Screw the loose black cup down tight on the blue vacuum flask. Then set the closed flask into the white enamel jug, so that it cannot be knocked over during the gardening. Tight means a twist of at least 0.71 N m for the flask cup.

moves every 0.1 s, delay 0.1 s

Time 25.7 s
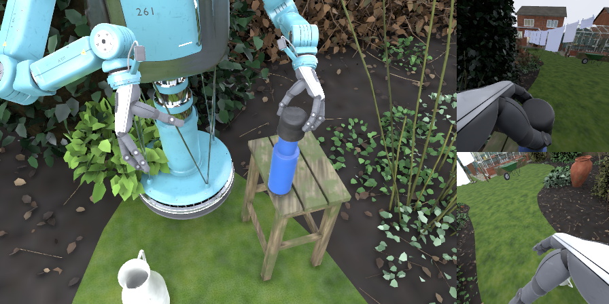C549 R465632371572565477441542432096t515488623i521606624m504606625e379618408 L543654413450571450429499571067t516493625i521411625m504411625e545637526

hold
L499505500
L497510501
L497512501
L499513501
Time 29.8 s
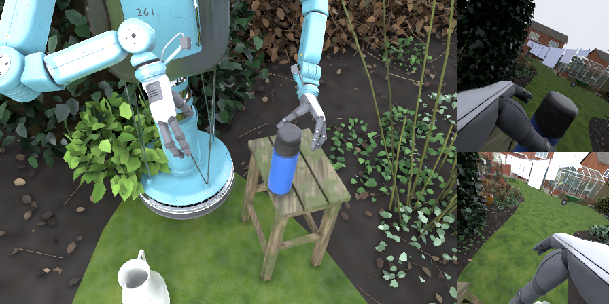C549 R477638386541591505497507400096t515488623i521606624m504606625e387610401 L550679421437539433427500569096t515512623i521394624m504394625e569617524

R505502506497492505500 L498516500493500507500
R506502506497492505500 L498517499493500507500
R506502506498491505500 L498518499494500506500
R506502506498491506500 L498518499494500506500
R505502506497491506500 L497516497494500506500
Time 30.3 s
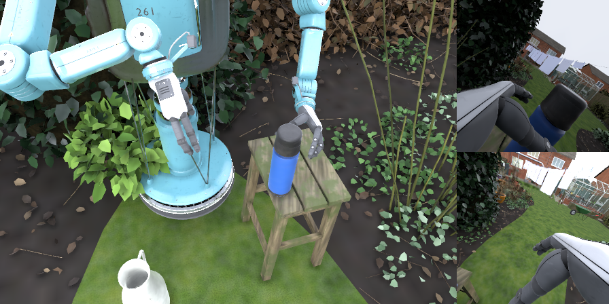C549 R480639389531595506513502401096t515488623i521606624m504606625e390607400 L549687420433522429427500568096t515512623i521394624m504394625e566625516

R505503507497491505500 L496515495494500505500
R505503507498492505500 L495515494495499505500
R506502506498492505500 L494514494496499505500
R506502506498491505500e507492497 L493510493497500503500
R506502507497491505500 L492506491
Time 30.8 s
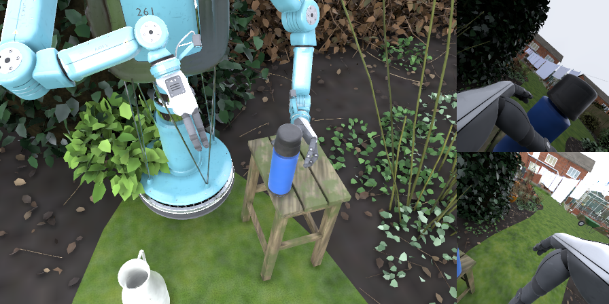C549 R482641393520598506528500404096t515488623i521606624m504606625e394606399 L547695418432508427427500568096t515512623i521394624m504394625e557634507

R505502507497491505500 L491504490
R505503507497491506500 L491504490500500500500
R508503508497488507500 L490502488
R510504510496486508500 L488502486
R508503510496488507500 L489501488
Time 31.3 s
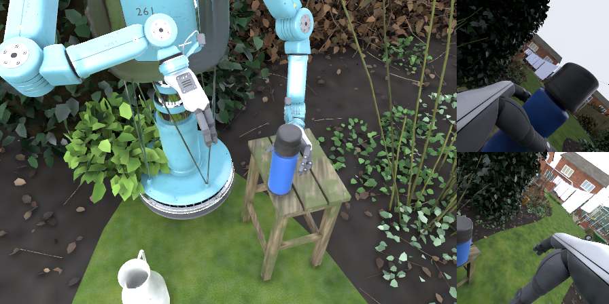C549 R485642397509600503546499411096t515488623i521606624m504606625e399602397 L542697413432506427427500568096t515512623i521394624m504394625e553638502

R505503508497491506500 L492500491
R503501504499495503500 L496500495
R501500501 L499500498
hold
L500500500
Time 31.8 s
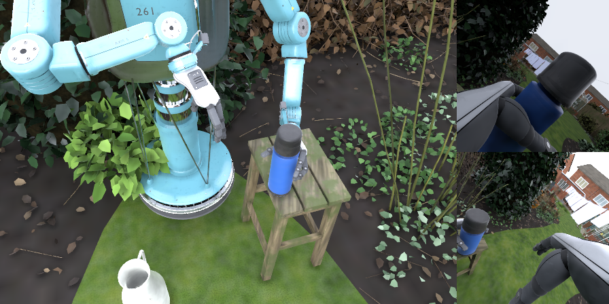C549 R487643400500600500558500418096t515488623i521606624m504606625e403601397 L539697409432506427427500568096t515512623i521394624m504394625e551639500

hold
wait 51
Lt500491501i500508501m500504500
Lt500490501i500509501m500506500
Lt500491501i500508501
Lt500493500i500506500m500506500
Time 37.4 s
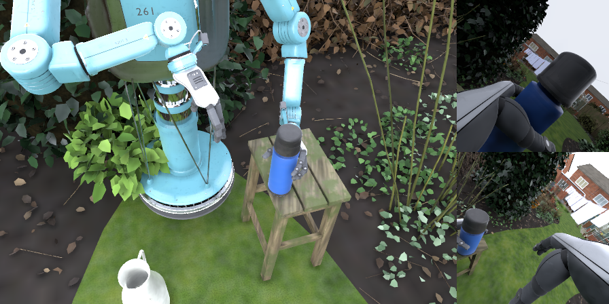C549 R487643400500600500557500418096t515488623i521606624m504606625e403601397 L539697409432506427427500568088t515504624i521402625m504399625e551639500

Lt500493500i500506500m500506500
Lt500493500i500505500m500506500
Lt500493500i500506500m500506500
Lt500493500i500506500m500505500
Lt500494500i500505500m500505500
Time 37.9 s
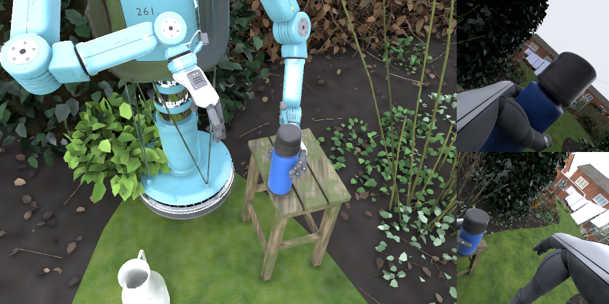C549 R487643400500600500557500418096t515488623i521606624m504606625e403601397 L539697409432506427427500568069t515494624i521411625m504407625e551639500

Lt500495500i500505500m500505500
Lt500500501i500505500m500505500
Lt500501500i500505500m500505500
Li500499500m500505500
Li500499500m500505500
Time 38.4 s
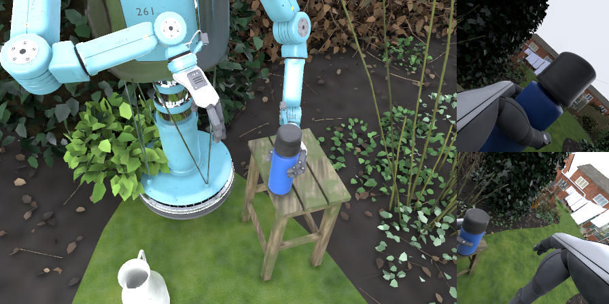C549 R487643400500600500557500418096t515488623i521606624m504606625e403601397 L539697409432506427427500568061t515492624i521417625m504415625e551639500

Lm500505500
Lm500505500
Lm500501500
Lt500487500i500508500m500502500
Lt501476498i499515499m500506499
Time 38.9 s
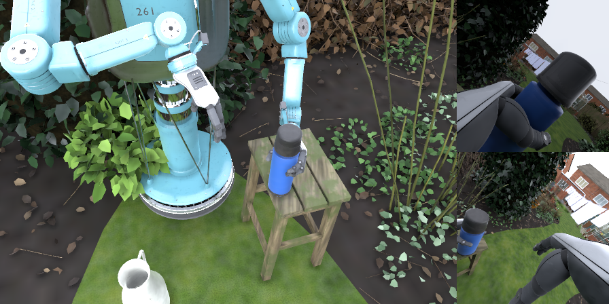C549 R487643400500600500557500418096t515488623i521606624m504606625e403601397 L539697409432506427427500568059t516492624i521416625m504420625e551639500

Lt502469495i499519498m500509498
Lt502472495m500510498
Lt502472494i500520497m500512497
R500500500500497500500 L500498500t501473495
R500500500500488500500 L498490499
R500500500500477500500 L492482498499501500500
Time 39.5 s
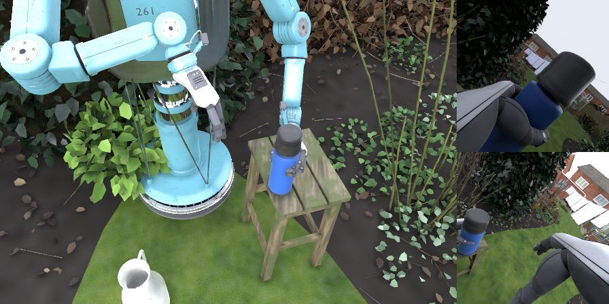C549 R487643400500600500559500419096t515488623i521606624m504606625e402601397 L539697409432506427427500568051t515486624i521420625m504420625e551639500

R500500500500463500500e476486494 L477483494499505500500
R500500500500453500500 L463489491500509500500
R499500500500451500500 L457494489500510500500t505473495i499518498
R499500500501452500500e491480495 L457498489500510500500
R500499499501454500500 L458499490500510500500
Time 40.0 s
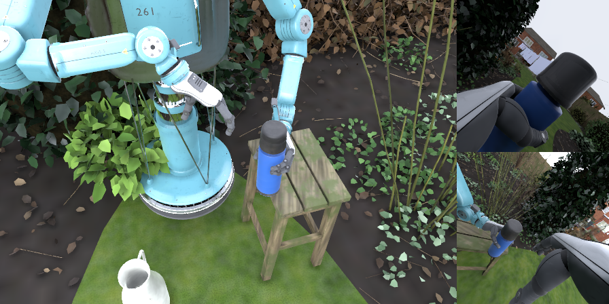C549 R487643400499600500596501473096t515488623i521606624m504606625e392594395 L525691406425505434434500575051t514486624i521420625m504420625e552638501

R501499498500456499500 L459499489500510500500
R500500500500455499500 L458500489500510500500
R500500501500452500500 L456500489500510500500
R500500501500449500500 L455500489500510500500e490503477
R501500501500448500500 L456500489501510499500
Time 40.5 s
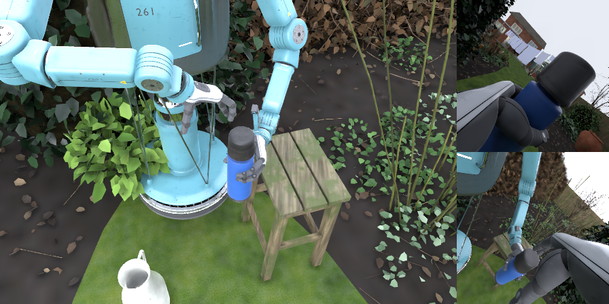C549 R487643399500600500584500554096t515488623i521606624m504606625e398592394 L501691401414505449449500586051t515486623i521420625m504420625e547641493

R500500501500451500500 L460499490501510499500
R500499501500460500500 L470499492500508500500e491499479
R500499500500473500500 L481499495500505500500e494499485
R500500499499487500500 L491500498e498499493
R500501500 L497500500
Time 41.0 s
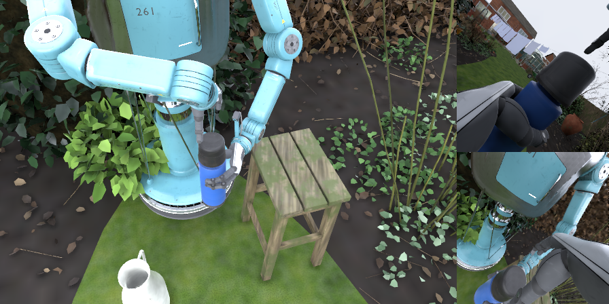C549 R487643400500600501523499597096t515488623i521606624m504606625e419591398 L483691397407505463463500593051t515486623i521420625m504420625e542642482

hold
L501499500500500499500
hold
Rt500501501i500499501m500498500
R500504499500497500500t500505501i500495501m500495500
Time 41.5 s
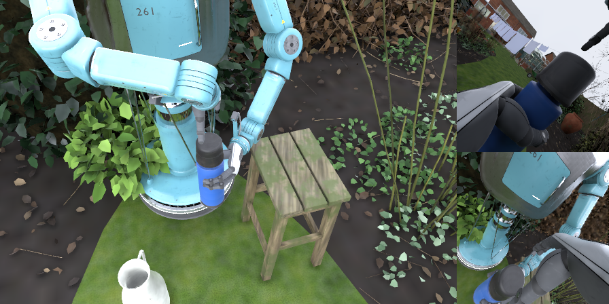C549 R487643400500600500520500598096t515488623i521606624m504606625e420591398 L482691397407506463463500593051t515486623i521420625m504420625e542642481

R500509497500494500500i500495501m500495500
R500516498500494500500t500505501m500499500
R500522498500495500500t500501500m500498500
R500524499
R500524500
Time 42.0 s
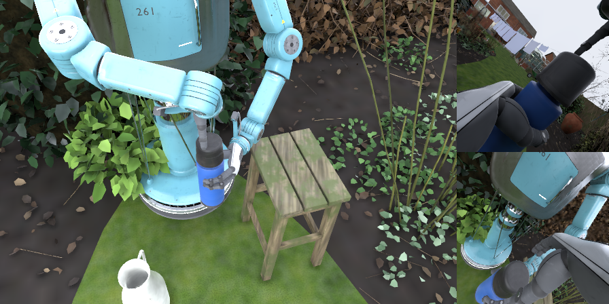C549 R487649399500600500512500599093t515494624i521600625m504602625e424594401 L482691397407506463463500593051t515486623i521420625m504420625e542642481

R500523501
R500523501
R500522500e506506505
R500519500e506505505
R500511500e504504503
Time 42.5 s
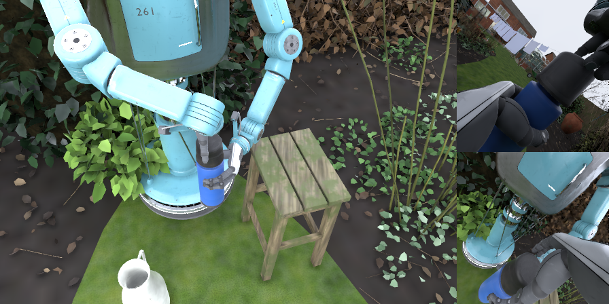C549 R487662399500600500512500599092t515493624i521600625m504600625e427599404 L482691397407506463463500593051t515486623i521420625m504420625e542642481

R500505500e502502501
hold
hold
hold
Rt500506500i500495500m500495500
Rt500507500
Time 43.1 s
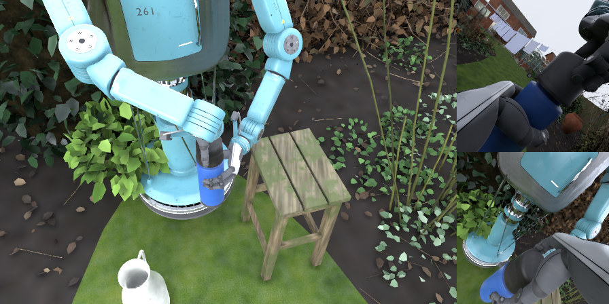C549 R487665399500600500512500599092t515493624i521600625m504600625e428600405 L482691397407506463463500593051t515486623i521420625m504420625e542642481

Rt500506500i500495500m500495500
Rt500506500i500496500m500495500
Rt500507500i500495500m500495500
Rt500507500i500495500m500495500
Rt500506500i500495500m500495500
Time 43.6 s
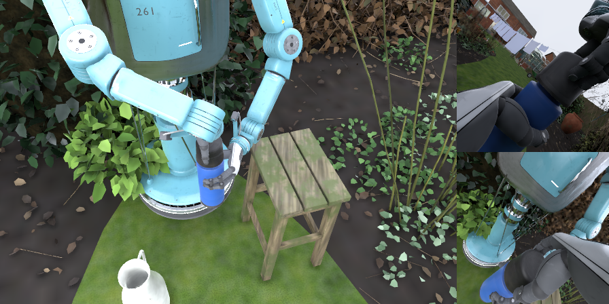C549 R487665399500600500512500599072t516504624i521591625m504592625e428600405 L482691397407506463463500593051t515486623i521420625m504420625e542642481

Rt500501500i500495500m500495500
Rt500502500i500499500m500499500
Rt500510500i500495500m500498500
Rt500518499i500491500m500496499
Rt501522499i500488500m500494499
Rt501520499
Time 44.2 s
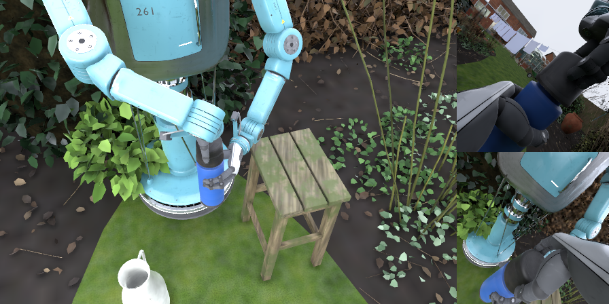C549 R487665398500600500512500599067t515507624i521589625m504589625e428600405 L482691397407506463463500593051t515486623i521420625m504420625e542642481

Rt501521499i499487500m500492500
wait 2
R500500501500512500500t501522498i500486500
R500500501500525500500t502523498i500485500
R500500500500539500500
R500500500500548500500t503524497m500492499e446507486
R500500500500552499500
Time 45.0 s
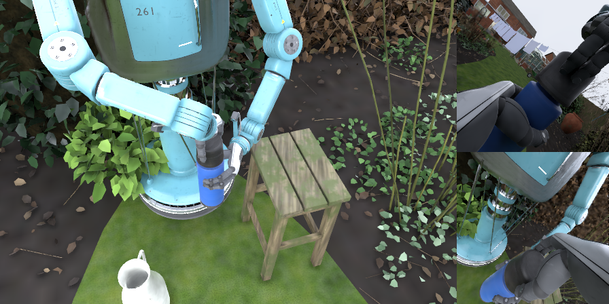C549 R487665399499600499543501590066t514507624i522588626m504589626e417602401 L482691397407505463463500593051t515486623i521420625m504420625e542642481

R500501500500551499500
R500501500500547500500e466494494
R500500500501543500500
R500500501501542499500e481503501
R500501501501542499500
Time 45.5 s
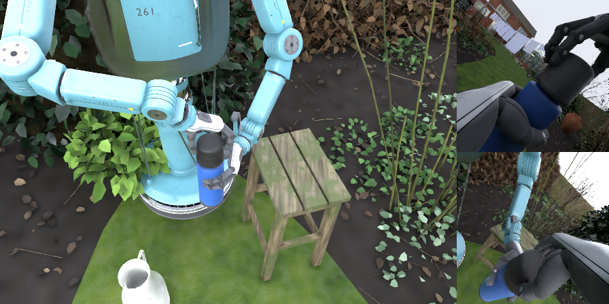C549 R487665399499600499597501525066t515508624i522589626m504589625e396601397 L482691397407505463463500593051t515486623i521420625m504420625e542642481

R501501500500542500500
R501501499500545500500
R501500499500551500500
R501500498499555500500
R501500498499556500500
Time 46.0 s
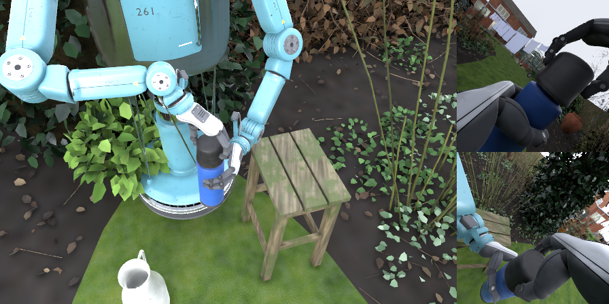C549 R487665399499600501585501447066t515508624i522589626m504589625e394612402 L482691397407505463463500593051t515486623i521420625m504420625e542642481

R500501499499556500500e540522520
R500501499499555500500
R500500499500555501500e548512525
R500501499500556501500e549498518
R500501500500550501500e545474500
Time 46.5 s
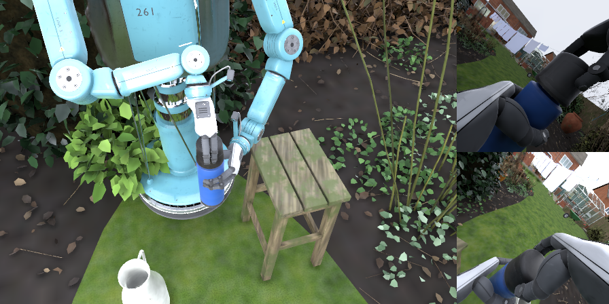C549 R488665398501600501501501400066t515508624i522588626m504589625e415624413 L482691397407506463463499593051t516486623i521419625m504420625e542642481

R500501500499539501500e536462489
R499499499499526501500e523469491
hold
R499500500501503500500
hold
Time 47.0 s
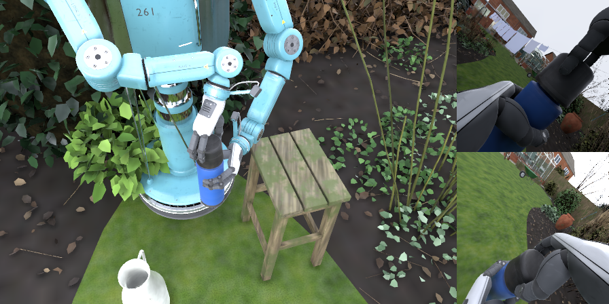C549 R488665398500600500444500417066t515508624i522588626m504589625e430612412 L482691397407506463463500593051t516486623i521420625m504420625e542642481

Ri498485499 Lm500512497
Rt502518499i498489500m500494500
R500500500t501506500i500496500m500498500
R500499499t500499500i501500500m500501500
R500498500t500499500i501501500m500501500
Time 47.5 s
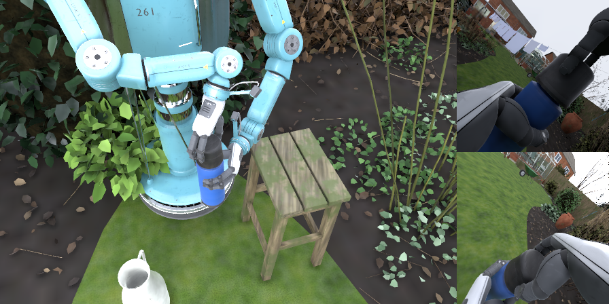C549 R488666398500600500444500417068t515506624i521589626m504589626e430612412 L482691397407506463463500593051t515486623i521420625m504421625e542642481

R500497500500498500500t500499500i500502500m500502500e500495497
R500497500500489500500t500499500i500503500m500503500e493492492
R500498500500476500500t500494500i500506500m500506500 L500500500
R500499500500462500500t500490500i500507500m500507500
R500499500500451500500t500493500i500504500m500504500e465484475
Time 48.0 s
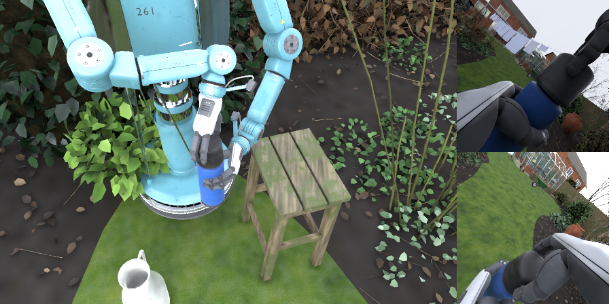C549 R488664398500600500466500406078t515501624i522594626m504594626e427609408 L482691397407506463463500593051t515486623i521420625m504421625e542642481

R500499500500446500500t500498500i499500500
R499499501500445500500e458477477
R499499501501445500500i500499500
R499499501501444500500e461474485
R500499501501444499500
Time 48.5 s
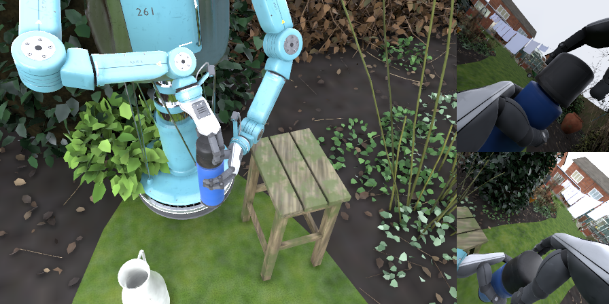C549 R487664399499600500559500420084t515497624i521596626m504597626e407599397 L482691397407506463463500593051t515486623i521420625m504421625e542642481

R500498501501447499500e481467490
R500498499501458499500
R501498498501470499500
R501499499501477500500
R500500500500478500500
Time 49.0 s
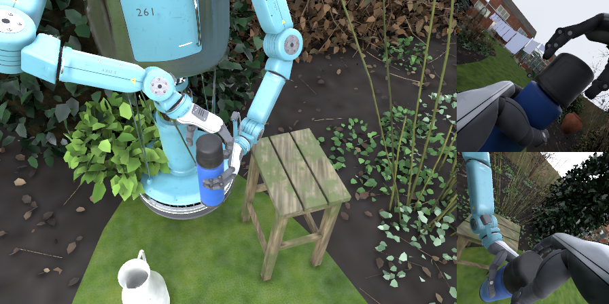C549 R487664399500600500599500484084t515497624i521596626m504597626e399584393 L482691397407506463463500593051t515486623i521420625m504421625e542642481

R500499499500478500500e515478501
R501499499500479500500e506497501
R501499500500480500500
R500500501500479500500e490532501
R500500500500479500500e491535503
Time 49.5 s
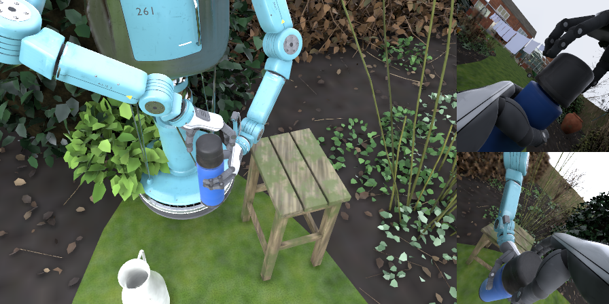C549 R487663398500600500597500522084t515497624i521596626m504597626e403579393 L482691397407505463463500593051t515486623i521420625m504421625e542642481

R499500501500479500500e497532505 Lt502473495m501513496
R499499501500477500500
R500500500500474500500
R500500500500480500500
hold
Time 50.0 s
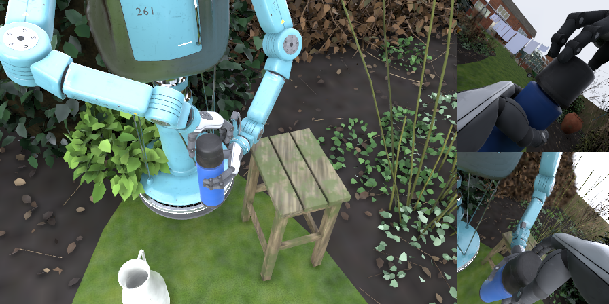C549 R487663399500600500580500560084t515497624i521596626m504597626e403593395 L482691397407506463463500593051t515486623i521420625m504421625e542642481

R500499500499498500500
hold
hold
Rt500504500i500497500m500497500
Rt500505500i500496500m500495500
Rt500505500i500496500
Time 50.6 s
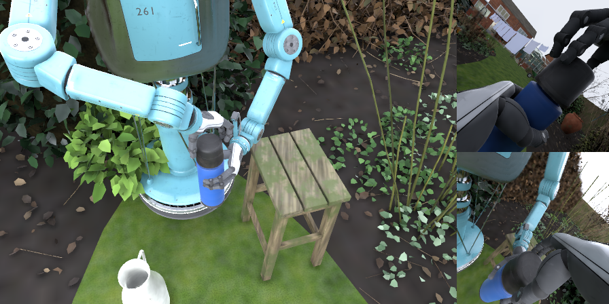C549 R487663399500600500577500563083t515498624i521595626m504596626e405594395 L482691397407505463463500593051t515486623i521420625m504421625e542642481

Rt500505500i500496500m500495500
Rt500505500i500496500m500495500
R500500501t500505500i500496500m500495500
Rt500501500i500501500m500495500
Rt500503500i500499500m500499500
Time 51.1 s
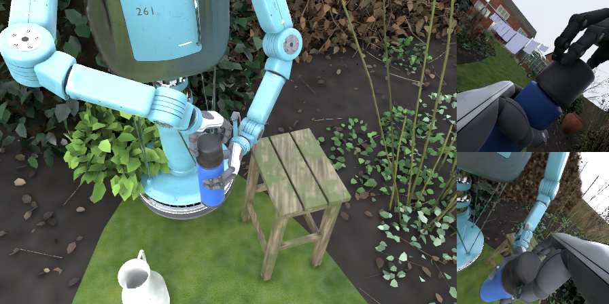C549 R487663399500600500577500563070t515505624i521589626m504589626e405594395 L482691397407506463463500593051t515486623i521420625m504421625e542642481

Rt500515500i499492500m500497499
Rt501526498i499484500m501493499
Rt502531496i499481499m501490498
Rt502529496
R500499500501503500500t502530496i500480499m500488499 Lt504473496
R500500500500514500500
R501500500500524500500
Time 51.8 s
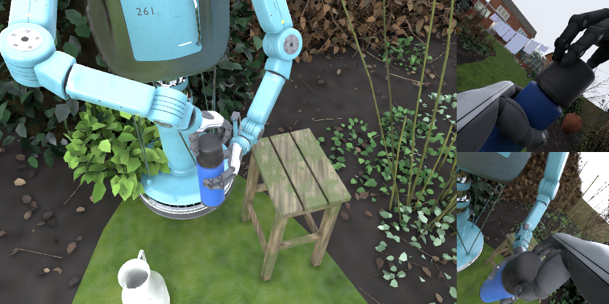C549 R487663399500600500579500562066t515508625i521588626m504588625e404594395 L482691397407505463463500593051t514486623i521420625m504421625e542642481

R500500500500528499500
R500500500500529499500e492477494
R500500500500529500500e497476495
R500500501501529500500e494493498
R500500501501530500500e488517502
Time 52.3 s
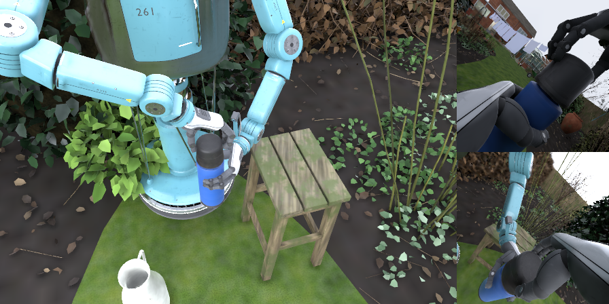C549 R488663399499600499598501519066t515507625i522588626m504587626e399585393 L482691397407506463463500593051t515486624i521420625m504421625e542642481

R500500500500531500500
R501500499500535500500
R501501498500542500500
R501500498499549499500
R500500498499551499500
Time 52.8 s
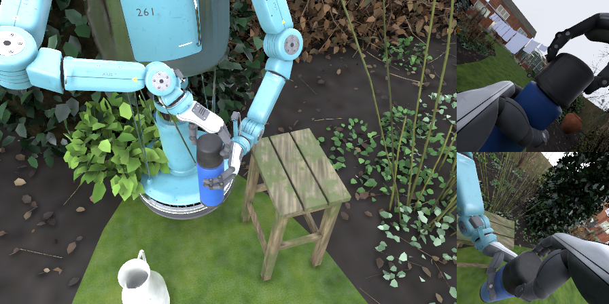C549 R488663399499600501587501451066t514507625i522588626m504587626e397600396 L482691397407505463463500593051t515486624i521420625m504421625e542642481

R500500499499551500500t504530495i498480498e531524514
R500500499500551500500
R501500499499551500500e541519518
R500501499499551501500
R500501499500548501500
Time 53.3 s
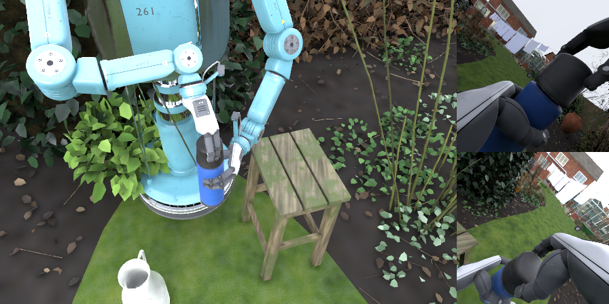C549 R488663398501600501522500402066t515507624i521587626m504587626e411610403 L482691397407505463463500593051t516486624i521420625m504421625e542642481

R499500500500543501500e535505519
R499500500499537501500t508532496i499482499m500490498e530494512
R500500500499532501500t513532496e527485505
R499500499500528500500t516532496e523481501
R499499499500524500500e519481501 L501499500499497500500
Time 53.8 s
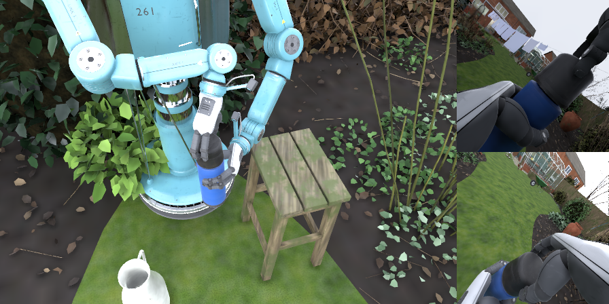C549 R488664398500600500452500412065t506507623i524586626m504587625e428611410 L482691397407506465465499594049t515486623i521420625m504423624e542641481

R498499499500521500500t519532496i496483498e516485502
R499500499500519500500t521532496i495483498e514490504
R499500499500516501500
Rt523532496 Lt502474496m500506498
Rt524533495m499491499
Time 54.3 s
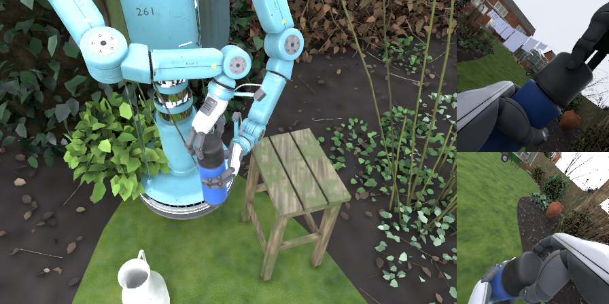C549 R488663398500600501427501431064t506507623i524585626m504586625e435604411 L482691397406506466466499594045t516484623i521421624m504427624e542641480

R499500498499504500500
hold
hold
R498501498500497501500i494482498m499491499e499496496 Lt502480497i500513499m500504498
R498501498500490501500t521530496i494484498m499492499 L501501500499496500500t501492499i500505500m500501499
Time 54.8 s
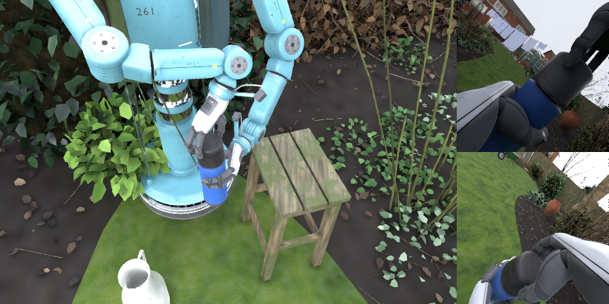C549 R488663399501600500426501432064t508507624i524586626m504586625e435605411 L482691397406505466466499594044t516484623i521421624m504427624e543641480

R499500498499489500500t519527497i494486499m499494499 Lt500501500i500499500m500499500
R499500498499491500500t516526497i496487499m500495499 Lt500501500m500499500
Rt509524498m501497500 L501501502t500501500i500499500m500498500
R500499499499499501500t502523498i499487499m501498500 L502501502t500501500m500498500
Rt498522499 Lt500504500i500497500m500494500
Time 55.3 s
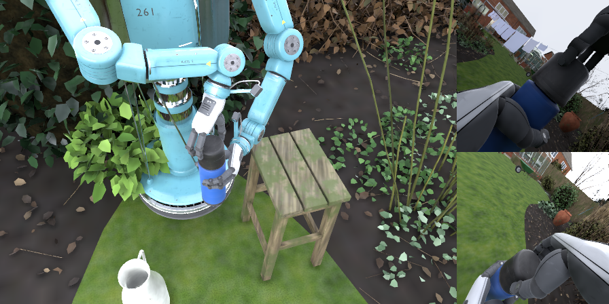C549 R487664398501600501440501420064t525507624i519588625m502583625e432603408 L482691397407505464464500593051t516487623i521418624m504425624e542642481

Rt497521499m502498500 L502501502t500511501i500490501m500485501
Rt497521499 L502502502t499517501i500486501m501480501
Rt497521498 L502502502t499518501i500480499m501476499
L502501501t500513499i500483497m500481499
Rt497519498 L502500501t500508499m500490500
